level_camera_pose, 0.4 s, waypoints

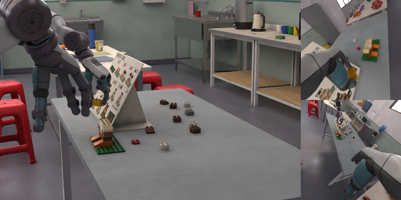R -195 260 1013, 1 100 0, 43 0 90, 119, tips 21 -14 152, 30 130 154, 6 130 155. L -215 429 1925, -2 100 1, -86 -2 51, 25, tips 22 -27 153, 22 -89 154, 9 -56 79. Base. Camera 554, 0 22 98, 100 2 0
R451565503501600500543500590119t500500500i500500500m500500500 L446607731498600501414498551025t500500500i500500500m500500500 B500500500

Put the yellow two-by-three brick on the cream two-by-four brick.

L452605702499600500400499506009t502481496i503519496
